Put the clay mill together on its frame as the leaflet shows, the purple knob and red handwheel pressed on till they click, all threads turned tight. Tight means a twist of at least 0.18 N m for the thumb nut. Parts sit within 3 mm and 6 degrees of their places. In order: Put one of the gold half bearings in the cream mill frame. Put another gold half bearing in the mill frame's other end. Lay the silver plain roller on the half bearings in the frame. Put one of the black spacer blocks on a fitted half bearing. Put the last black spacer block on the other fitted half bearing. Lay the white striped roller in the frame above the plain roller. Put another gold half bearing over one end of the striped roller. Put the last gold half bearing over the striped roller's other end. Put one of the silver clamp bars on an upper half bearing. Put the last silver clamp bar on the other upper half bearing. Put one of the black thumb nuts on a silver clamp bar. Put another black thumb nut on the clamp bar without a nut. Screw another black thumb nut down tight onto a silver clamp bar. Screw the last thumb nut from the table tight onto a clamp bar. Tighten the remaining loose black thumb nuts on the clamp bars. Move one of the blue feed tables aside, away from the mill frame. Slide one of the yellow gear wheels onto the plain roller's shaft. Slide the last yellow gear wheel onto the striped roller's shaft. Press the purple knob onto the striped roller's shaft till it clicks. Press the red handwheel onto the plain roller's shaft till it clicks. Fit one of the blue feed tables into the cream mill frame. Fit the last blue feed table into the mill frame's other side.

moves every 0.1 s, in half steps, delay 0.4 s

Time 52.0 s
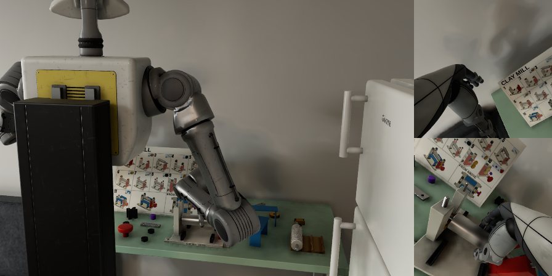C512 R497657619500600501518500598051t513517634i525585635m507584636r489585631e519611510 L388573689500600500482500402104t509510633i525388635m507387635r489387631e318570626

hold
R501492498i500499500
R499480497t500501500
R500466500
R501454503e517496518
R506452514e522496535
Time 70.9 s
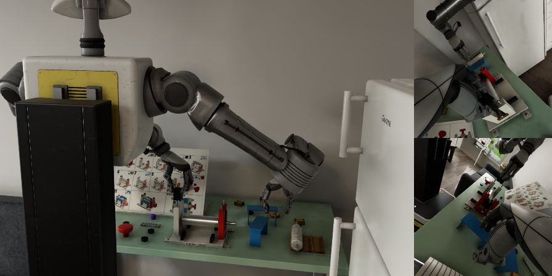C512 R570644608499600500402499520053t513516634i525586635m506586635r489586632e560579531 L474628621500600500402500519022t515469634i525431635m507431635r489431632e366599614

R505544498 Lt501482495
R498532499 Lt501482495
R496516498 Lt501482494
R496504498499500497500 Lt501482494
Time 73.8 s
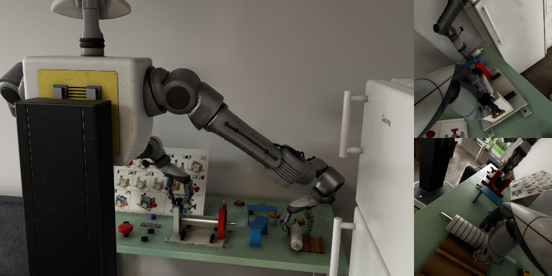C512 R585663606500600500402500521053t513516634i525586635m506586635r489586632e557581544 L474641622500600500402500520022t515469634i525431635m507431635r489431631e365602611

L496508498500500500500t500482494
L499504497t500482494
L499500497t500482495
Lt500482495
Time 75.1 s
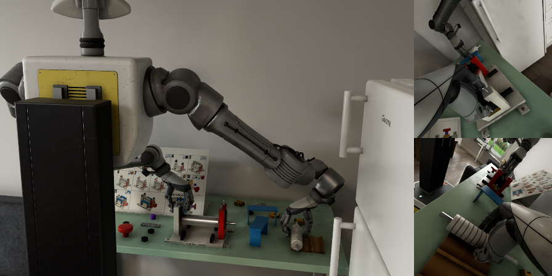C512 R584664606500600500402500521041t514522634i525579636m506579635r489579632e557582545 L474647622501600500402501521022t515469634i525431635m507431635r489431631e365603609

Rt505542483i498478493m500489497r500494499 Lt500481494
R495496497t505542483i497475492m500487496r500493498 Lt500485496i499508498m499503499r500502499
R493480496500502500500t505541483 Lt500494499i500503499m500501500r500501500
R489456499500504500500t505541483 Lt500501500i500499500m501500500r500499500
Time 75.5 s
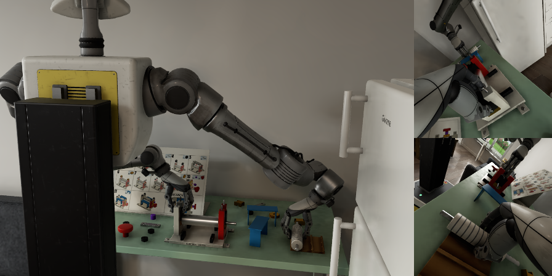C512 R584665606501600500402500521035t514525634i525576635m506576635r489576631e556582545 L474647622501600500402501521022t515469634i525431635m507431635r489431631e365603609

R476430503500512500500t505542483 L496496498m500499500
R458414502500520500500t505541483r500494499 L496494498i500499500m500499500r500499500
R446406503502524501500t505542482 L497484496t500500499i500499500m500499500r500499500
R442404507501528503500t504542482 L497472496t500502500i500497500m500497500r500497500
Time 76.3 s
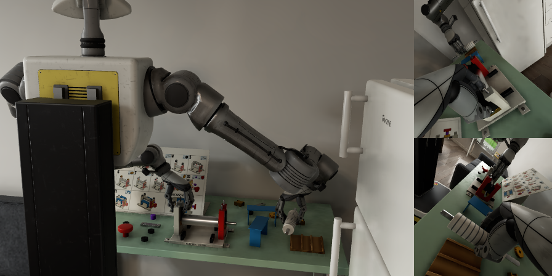C512 R575646607501600500407501536033t515526634i524575635m506576635r489576631e560579525 L474645622501600500402501521026t515471634i525429635m507429635r488429631e364603610

R439406508501528503500t504541483 L423460508
R437406507501528503500t504541483 L405486512
R439406508500530500500t504541483 L398502513
R439408508500530500500t504541483 L398504513e410490486
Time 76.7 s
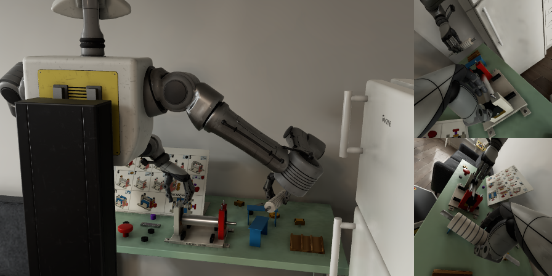C512 R564629609501600500415501553033t515526634i524575635m506576635r489576631e560577516 L472636622501600500402501521040t514478634i525422635m507421635r488421631e363600613

R437418507501530503500t504541483 L397506510e412486482
R435432506501532503500t504541483e498506508 L398506513e410478481
R432472509499534502500t504541483 L398506513e412472482
R426516510500536500500t504541483r500493498 L396506512e414468479
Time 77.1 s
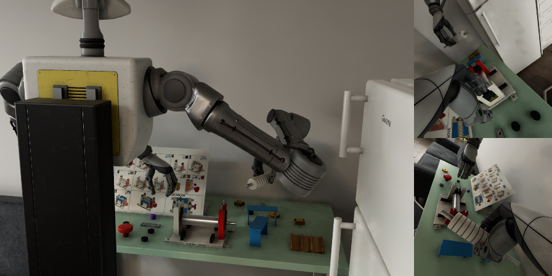C512 R552610611501600500429501571033t515526634i524575635m506576635r489576631e561574510 L454631625502600500402502521042t514479634i525420635m507420635r488420631e346598613

R425546509502536501500t504541483 L398506513e415464477
R426558508502536501500t504541483 L398508513e418460474
R426566508500536500500t503541482r500494499 L398514509501502503500e423458470
R425568509500536500500t503541482 L400518508e427458467
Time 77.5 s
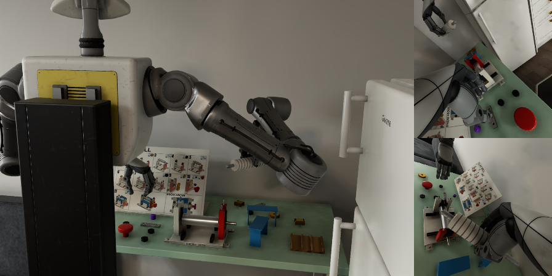C512 R536598613501600500451501587033t515526634i524575635m506576635r489576631e558578511 L430632628501600500402501521042t514479634i525420635m507420635r488420631e320593607

R425568509500536500500t503541483 L403522507
R425568509500536500500t503541483e393584513 L409524505
R427566509500534500500t503541483r500493498e386576509 L426520503
R428566507500534500500t503541483e389564508 L445516500
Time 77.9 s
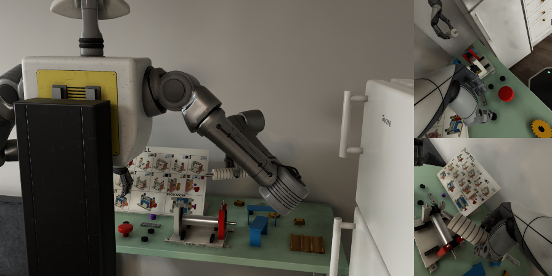C512 R521611615500600500477500597033t515526634i524576635m506576635r489575631e544595512 L408634630501600501402501522042t514479634i525420635m507420635r488420631e303584600

R440558506500528500500t503541483 L469508499
R454548505501522498500t503541483
R472538501500514500500t503541483
R485532499500506500500t503541483
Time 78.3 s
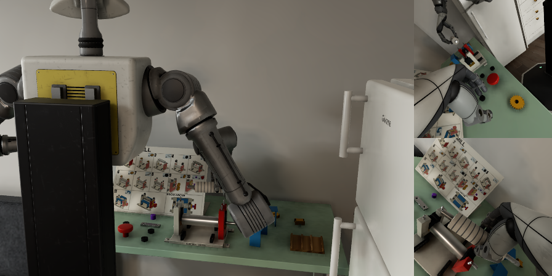C512 R507624618500600500501500600033t515526634i524575635m506576635r489575631e526608514 L392639632501600501402501522042t514479634i525420635m507420635r488420631e294577594

R495518497t503541483
Rt503541483
R499496497500500500500t503541483
R501496498t502541483
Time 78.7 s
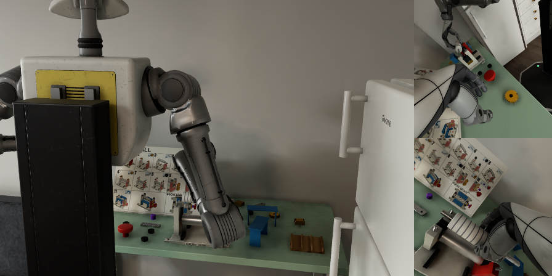C512 R497636619500600501519500598033t515526634i524575635m506576635r488575631e509616513 L388640632500600500402500522042t514479634i525420635m507420635r488420631e292576593

Rt502541483
Rt502541483
R502496496t502541483
R505498496t502541483 L504500497
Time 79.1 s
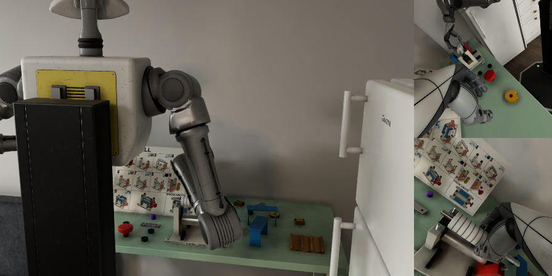C512 R496637619500600501519499598033t515526634i524575635m506576635r488575631e508616513 L388640632500600500402500522042t514479634i525420635m507420635r488420631e292576593

Rt502541483
Rt502541483
Rt502541483i499476492
Rt502541483
Rt502541482 Li500499500
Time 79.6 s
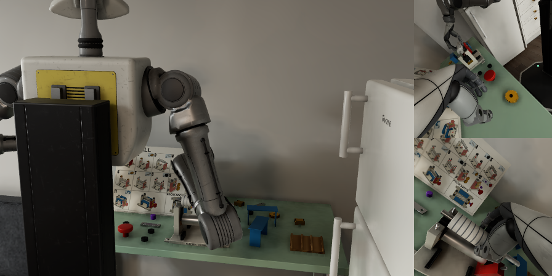C512 R497638619500600501519499598033t515526634i524575635m506576635r488575631e509616513 L388640632500600500402500522042t514479634i525420635m507420635r488420631e292576593

Rt502541483r500494498 Lt499506502i499491502m499508496r500505498
Rt502541483 Lt497517502i496480502m498526477r499523487
Rt502541483 Lt496526500i494475500m499529461r500536464
Rt502541483 Lt497524498i494479497m502519457r501527454
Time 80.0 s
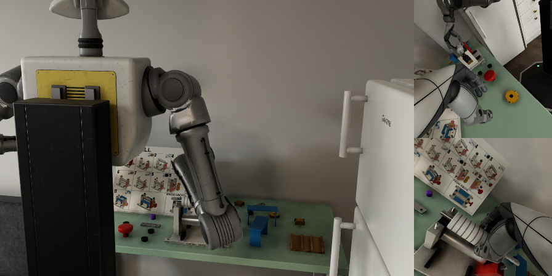C512 R497638619500600500519499598033t515526634i526575635m507576635r489576631e509615513 L388640632500600500402500522042t514479634i525420635m507420635r488420631e292576593

Rt502541483 Li495489497m501507475r501511462
Rt502541483 Lm501501487r501499481
Rt502541483 Li499498499m500501494r501500491
Rt502541483 Lm500500496r500500495
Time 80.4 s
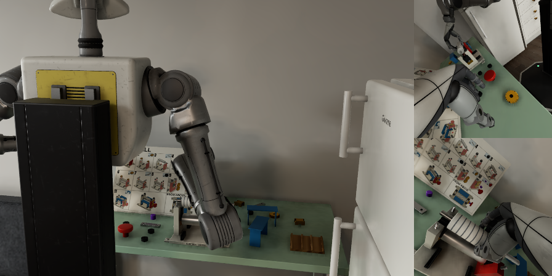C512 R497638619500600500519499598033t515526634i526575635m507576635r489576631e509615513 L388640632500600500402500522062t510501635i520395637m506450602r488453604e292576593

R499496497501500503500t502541482 Lt501495501i500503501
R499496497501500507500t502541482 Lt501492501i500505501r500500498
R501500498501502507500t502541482 Lt502490500i500507500
R501510498t502541483r501494499 Lt502490500i500509500
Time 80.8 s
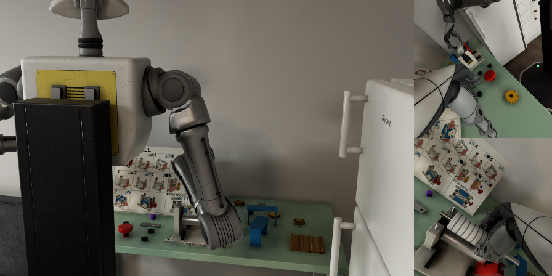C512 R497638619500600500519499598033t515526634i526575635m507576635r489576631e509615513 L388640632500600500402500522072t509510633i516389635m507453581r489456574e292576593

R502514496501500503500t502541483 Lt502491499i500509499
R504508497t502541483r500494499 Lt502491496i500510496
R505502498t502541483 Lt502490493i499510493
R504500497t502541483 Lt503490490i500509490
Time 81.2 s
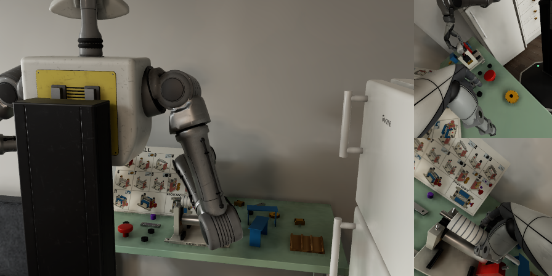C512 R496638619497600501520500598033t515526634i526575635m507576635r489576631e508615512 L388640632500600500402500522058t510500634i517398636m506453581r489457571e292576593

R502502496501500498500t502541483 Lt502490492i500509492
R499506497501500494500t502541483 Lt502491496i501509496
R496510498499500493500t502541483 Lt500499502i500501500
R496512500499500493500t502541483 Lt500498501i501504498m500500498r500500498
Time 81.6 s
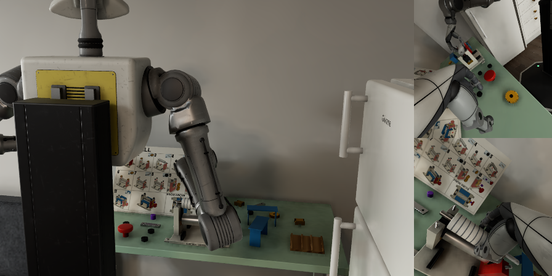C512 R497641619496600501519500598033t515526634i526575635m507576635r489576631e509615511 L388640632500600500402500522040t513488630i516411632m506453581r489457571e292576593

R496512498t502541483 Lt499505500i500503499m500500499r499500500
R499510497t502541483 Lt500501498i500504500r500500501
R501506498t502541483i496476492 Lt500499498m500500501r500500501
R501500498500500500500t502541483 Lt501496499i500501500
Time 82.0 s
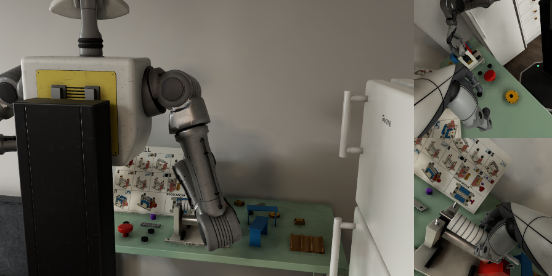C512 R497643619500600501519500598033t515526634i526575635m507576635r489576631e507616510 L388640632500600500402500522026t515479624i517420624m506453580r489457571e292576593

Rt502541483
Rt502541483 Li500502499
Rt502541483 Lt500494499i501507498m500500498r500500498
R499498497t500524493i499486496m499493498r500497499 L504500497500504500500t500497500i500499500m501500500r501500500
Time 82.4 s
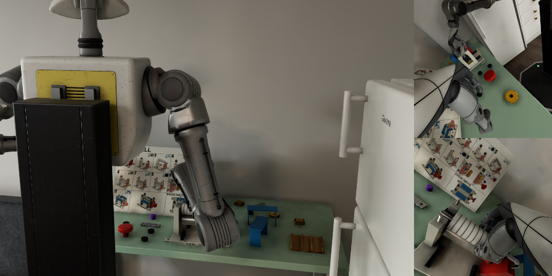C512 R497646619501600501519499598033t515526634i526575635m507576635r489576631e506616510 L388640632500600500402500522025t515480623i517424624m506453580r489457571e292576593

Rt500502500i500499500m500499500r500499500 L514502499500510500500m500500501r500500501
Rt500499500i500501500m500501500r500501500 L524506502500518500500r500500501
R502496496 L532512504500526500500i500499500
R502490496t500500499i500501500m500501500r500501500 L539514503500530500500
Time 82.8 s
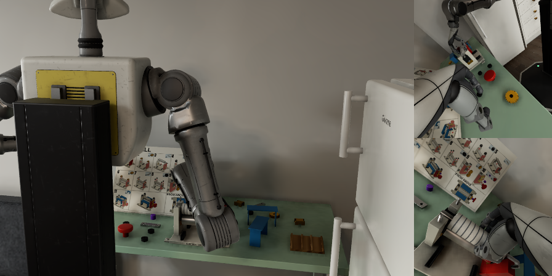C512 R497646619501600500519499598033t515526634i525575635m507576635r489576631e507616510 L388640632500600500402500522019t515476622i518427623m506453580r489457571e292576593

R501478498r500501500 L544514503500534500500
R505466498t500497500i500504500m500504500r500504500 L545514506500536500500
R515458501t499493500i500508500m500508500r500508500 L545516506500536500500
R536458508t498491500i500510500m500510500r500510500 L546516504499536502500
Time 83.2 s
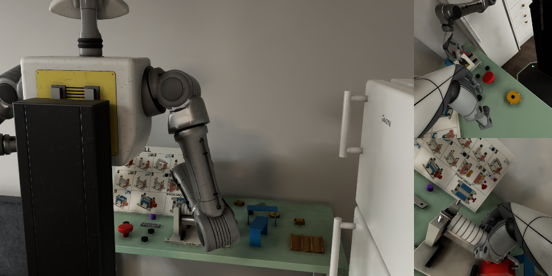C512 R496645619501600501519499598038t514523634i525577636m506578635r489577631e507616510 L394643633501600500407500537019t516474622i517424623m507453580r489457571e299579601

R568466516500498500500i500506500r500506500 L546514504501534503500
R592476522t500497500i500501500m500502500r500502500 L545514506502534501500
R603482524502496501500m500499500 L546514504500536500500
R603484524 L544516503500536500500
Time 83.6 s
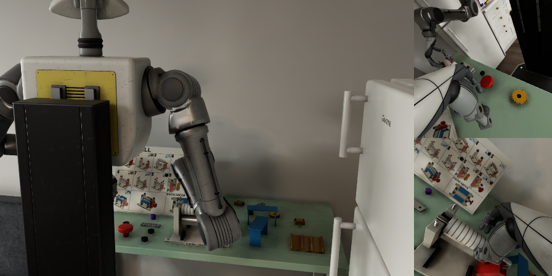C512 R498639619501600501519499598045t514520634i525582636m506582635r489582632e508616512 L402646634501600500418501557019t516474622i517424623m507453580r489457571e308581609

R603484524503498499500m500499500 L543516505500534500500
R603486524504498497500 L543516505500534500500
R602486525505498498500 L543514505500536500500
R600496524504498500500 L543514505502536501500
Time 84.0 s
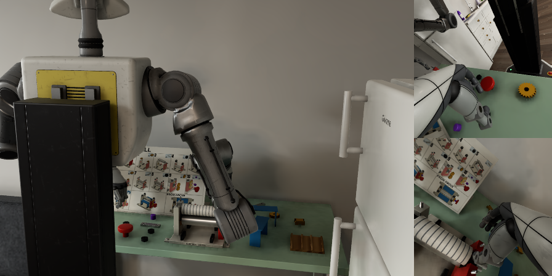C512 R516634624501600501517499598057t513514633i525587636m506588635r489588632e521611516 L411650635500600500436500577019t516474622i517424623m507453580r489457571e322583619

R599512524503498499500 L543516505502534501500
R595526526503498499500 L543516505500534500500
R590540526503498499500 L541516504500536500500
R588548527503498499500 L541516504501536498500
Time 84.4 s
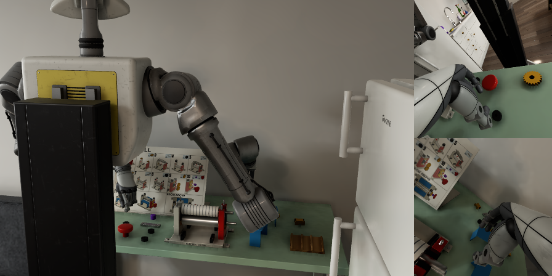C512 R541631631501600503515497599056t513514633i525587636m506587635r489588632e537602520 L422654637500600499462500592019t516474622i517424623m507453580r489457571e342583627

R588550527504498497500 L542514507503534499500
R586548526504498497500 L540514506502534501500
R587550524504498497500 L541516504502534501500
R584550525 L537518504502532501500
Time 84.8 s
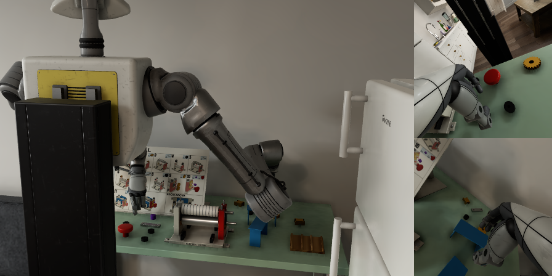C512 R559637636500600504513496599056t513514633i525587636m506587635r489588632e543598523 L431657638500600499484501599019t516474622i517424623m507453580r489457571e355583630

R583550524503498499500 L528518504502526501500
R575546522 L518522501501516498500
R555540516502498496500 L507526499501508498500
R531536510 L501522498
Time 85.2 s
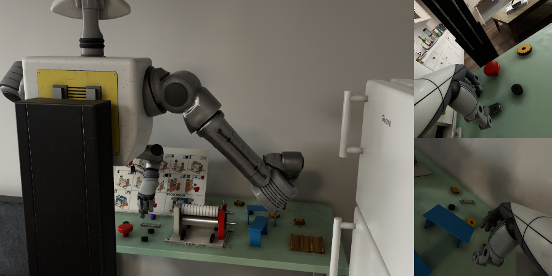C512 R581650643500600506511495599056t513514633i525587636m506587635r489588632e549593536 L441662640500600499513501599019t516474622i517424623m507453580r489457571e377581631

R512534502 L496510498
R501524498 L497500496
R496510498
hold
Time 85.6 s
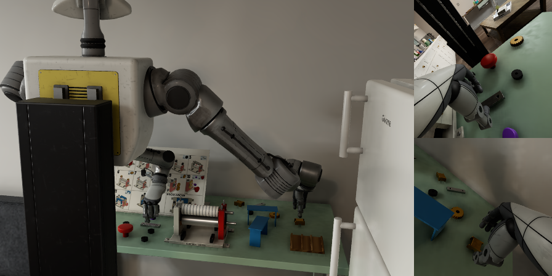C512 R595658648500600507510493599056t513514633i525587636m506587635r489588632e551589546 L445667641500600499524501597019t516474622i517424623m507453580r489457571e384582629

hold
hold
hold
hold
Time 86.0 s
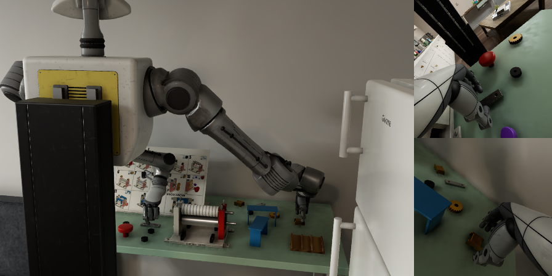C512 R597664649500600507509493599056t513514633i525587636m506587635r489588632e549589551 L445668641500600500524500597019t516474622i517424623m507453580r489457571e385582629

R495496497 L496498498
R492494498 L495498497
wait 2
R496498498t500501501i500499500
R498508499t501504501i500496500m500496500r500496500 L498498499
R497516501t501507500i500493500m500493500r500493500
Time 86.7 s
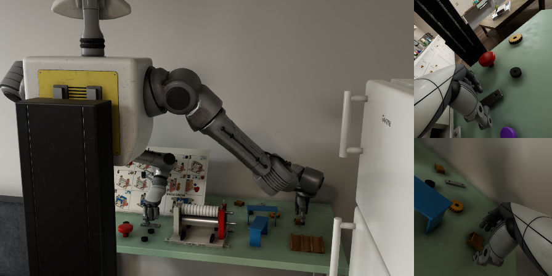C512 R597664649501600507509493599056t513514633i525587636m506587635r489588632e549589550 L445668641500600500524500597019t516474622i517424623m507453580r489457571e384582629

R496516500t502510500i500490500m500490500r500490500
R496512500t502511500i500489500m500490500r500489500
R496506498502498501500t502510500i500489500m500489500r500489500
Rt502510500i500494500m500495500r500494500
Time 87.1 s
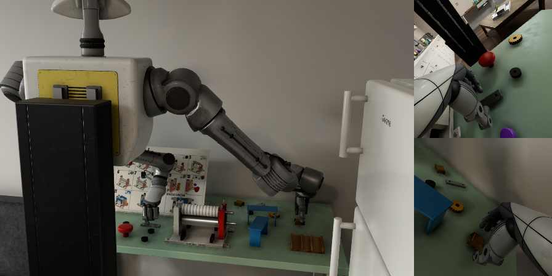C512 R597665649501600507509493599051t513517634i525584636m506585635r489585632e549590552 L445668641500600500524500597019t516474622i517424623m507453580r489457571e384582629

R497496496500500500500t500503500i500495500m500495500r500495500
R496496498t500501499i499496499m500499499r500494500
Rt500508497i499492497m500497498
Rt501517495i499490497m500496498
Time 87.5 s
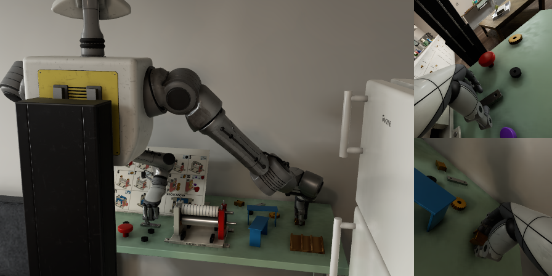C512 R596668649500600507509493599026t515529634i525571636m506571635r489571632e548590553 L445668641500600500524500597019t516474622i517424623m507453580r489457571e384582629

Rt501518495i499491497m500496499
Rt501518495i499490497m500495499r500499500
Rt501517495i498489497
Rt501517495r500499500
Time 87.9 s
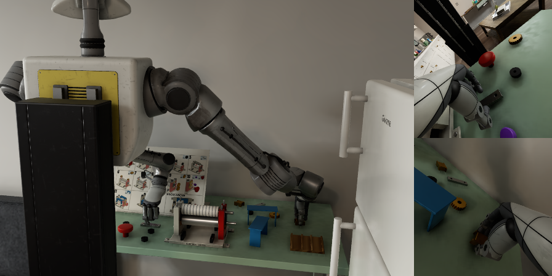C512 R596668649500600507509493599024t515529634i525569635m506570635r489566632e548590553 L445668641500600500524500597019t516474622i517424623m507453580r489457571e384582629

R496492498t501517495 L496496498
R493474496t501517495 L489486499500494500500
R487450495500496500500t501517495 L479474500500488500500
R470428493500490500500t501517495 L462472502500478500500
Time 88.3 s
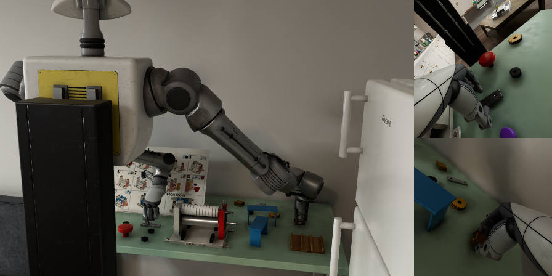C512 R596668649500600507509493599022t515531634i525569636m507570635r489564632e548590553 L445668641500600500524500597019t516474622i517424623m507453580r489457571e384582629

R454416489500484500500t501517495 L453474502500472500500
R440410486500480500500t501517495 L448474504500468500500
R436410484500478500500t501517495 L448474504498466499500
R435408486500478500500t501517495 L447474506498464499500
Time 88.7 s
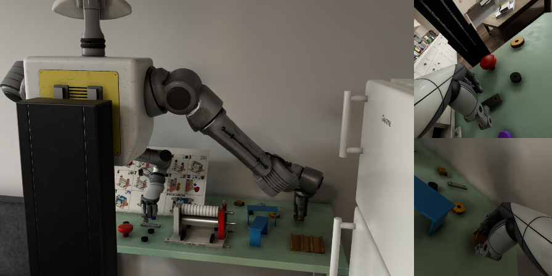C512 R595662649500600507507493600022t515531634i525569636m507570635r489564632e549589549 L442665641500600500518500598019t516474622i517424623m507453580r489457571e380582630

R435408486501478503500t501517495 L447474506500464500500e421492499
R432408486501476503500t501517495 L447474506500464500500
R431412485499476502500t501517495 L446474503498466499500
R419428481499472502500t501517495 L448474504498466499500
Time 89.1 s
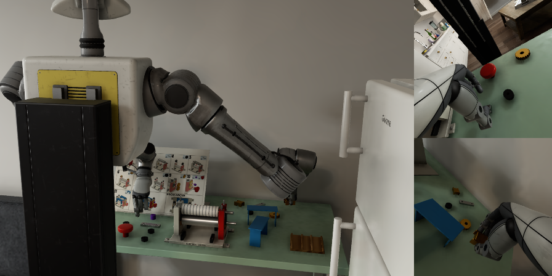C512 R581641646501600507491493599022t515531634i525569636m507570635r489564632e555585535 L430659642500600500490500599019t516474622i517424623m507453580r489457571e358583631

R407446479499468502500t501517495 L445474505500466500500
R398470479499464502500t501517495 L445474505500466500500
R391488478498462504500t501517495 L447474506501466498500
R390496477498462504500t501517495 L448476504499464497500
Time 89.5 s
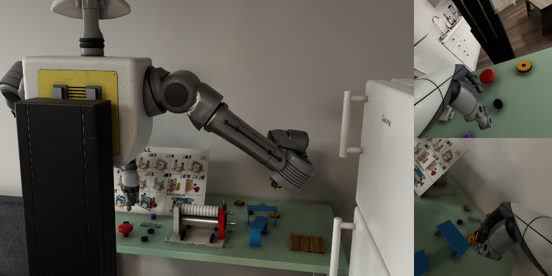C512 R568625643500600507476493597022t515531634i525569636m507570635r489564632e559580530 L420654643500600500467500595019t516474622i517424623m507453580r489457571e344581630

R390498477499462502500t500517495e493512510 L447474506498464499500
R388498476501462503500t500517495 L447474506500466500500
R388498476501462503500t500517495 L448474504500466500500
R390498477499462502500t500517495 L449476502500466500500
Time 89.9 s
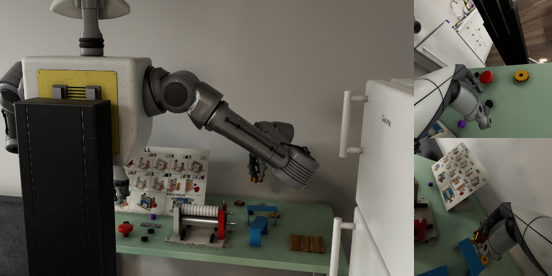C512 R547620638497600506452493587022t515531634i525569636m507570635r489564632e561577527 L409648645500600501444499583019t516474622i517424623m507453580r489457571e328579625

R389498479499462502500t500517495 L452478504500470500500
R389502479499462502500t500517495m499494498 L461482504500476500500
R391510478499462502500t500517495 L471486503500480500500
R394518477499462502500t500517495e475530543 L484492500
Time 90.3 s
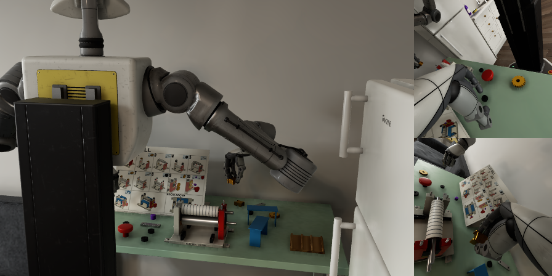C512 R523620633495600506430493571022t515531634i525569636m507570635r489564632e560579528 L398643646500600500424500565019t516474622i517424623m507453580r489457571e313576618

R394526477501462503500t500517495m500495498
R396530478500464500500t500517495
R402530479500468500500t500517495
R423530483499474502500t500517495
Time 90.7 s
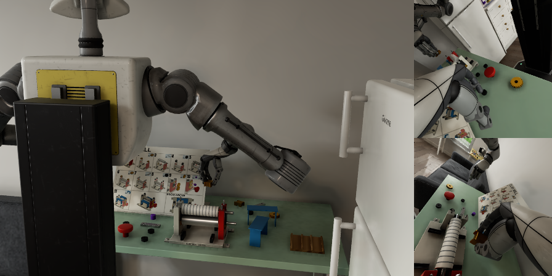C512 R497622628494600503411493545022t515531634i525569636m506570635r489564632e556584537 L391640647499600500414499551019t516474622i517424623m507453580r489457571e303572611

R448532488501482503500t500517495
R472530492502490501500t500517495
R491528495t500517495
R499516497t500517495
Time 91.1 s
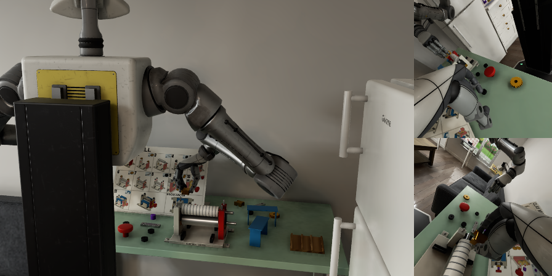C512 R479628624494600502403493525022t515531634i525569636m506570635r489564632e550589544 L391640647499600500414499551019t516474622i517424623m507453580r489457571e303572611

R501506498t500517495
Rt499517495
Rt499517495
Rt499517495
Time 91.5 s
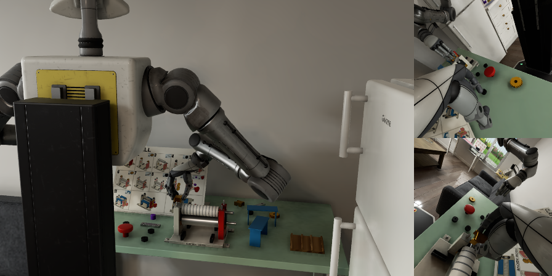C512 R473635623493600502402493519022t515531634i525569636m506570635r489564632e546593546 L391640647499600500414499551019t516474622i517424623m507453580r489457571e303572611

Rt499517495
R504498497t499517495 L501498498
Rt499517495
Rt499517495
Rt499517495
Rt499517495
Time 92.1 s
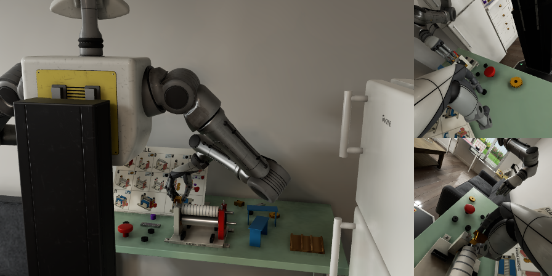C512 R474635623493600502402493519022t515531634i525569636m506570635r489564632e546593546 L391640647499600500414499551019t516474622i517424623m507453580r489457571e303572611

Rt499517495
Rt499517495
R499500497497502501500t499517495
R499504497t499517495r500499499
R499506497t499517495
R499508497t499517495 L501498498
R499508497t498517495
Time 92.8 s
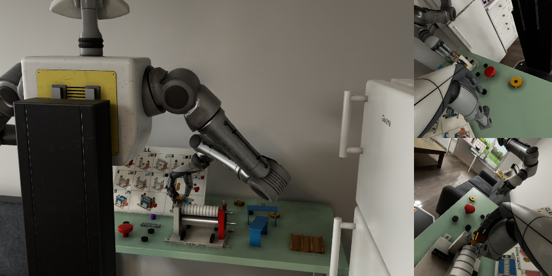C512 R474635623493600502402493519022t515531634i525569636m506570635r489564632e546593546 L391640647499600500414499551019t516474622i517424623m507453580r489457571e303572611

R499506497t498517495r500501501
R499506497t498517495
R501508498t498516495
Rt498516495r500499500
